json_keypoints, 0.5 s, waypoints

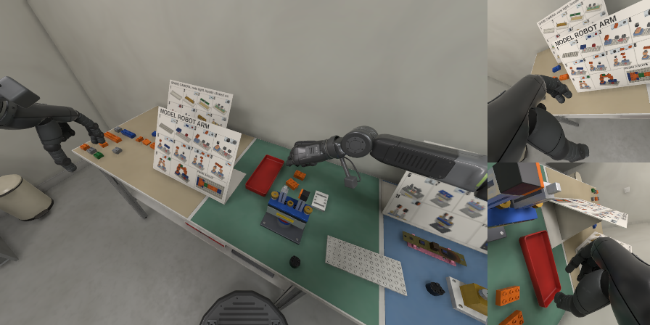R 510 -191 1024, 51 -1 -86, 3 100 0, 20, tips 15 22 125, 15 72 126, 6 43 74, -10 40 66, -22 39 60. L 365 359 1215, 0 0 -100, -100 0 0, 76, tips 15 -1 124, 24 -92 125, 6 -92 125, -10 -40 66, -22 -39 59. Base. Head 0 45. Camera 73 1 1473, 71 0 -71, 0 -100 0
{"right": {"points": [449.7, -189.4, 1127.5, 509.6, -211.4, 1023.9, 511.0, -170.9, 1024.0], "thumb": [15.1, 21.9, 124.5], "index": [15.2, 71.7, 125.6], "middle": [6.4, 43.0, 73.6], "ring": [-9.8, 40.3, 66.1], "little": [-21.6, 38.9, 59.5]}, "left": {"points": [365.2, 359.8, 1335.1, 317.0, 359.6, 1215.1, 413.1, 359.3, 1215.0], "thumb": [15.1, -1.2, 124.4], "index": [23.9, -92.2, 124.9], "middle": [6.5, -92.4, 125.5], "ring": [-10.1, -40.2, 66.1], "little": [-21.7, -39.2, 59.2]}, "base": [0.0, 0.0, 0.000], "head": [0.001, 0.784]}

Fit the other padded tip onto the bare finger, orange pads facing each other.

{"right": {"points": [449.7, -189.6, 1127.2, 509.7, -211.8, 1023.7, 511.0, -171.0, 1023.8], "thumb": [15.2, 21.4, 124.5], "index": [15.1, 71.8, 125.5], "middle": [6.3, 43.0, 73.7], "ring": [-9.9, 40.3, 65.8], "little": [-21.4, 38.9, 59.6]}, "left": {"points": [365.8, 359.1, 1335.0, 317.0, 358.9, 1215.2, 414.0, 358.7, 1214.9], "thumb": [15.2, -0.3, 124.4], "index": [23.9, -92.8, 125.4], "middle": [6.4, -92.3, 125.5], "ring": [-10.2, -40.3, 65.3], "little": [-21.4, -39.2, 59.2]}, "base": [-2.2, 0.0, 0.170], "head": [0.000, 0.784]}
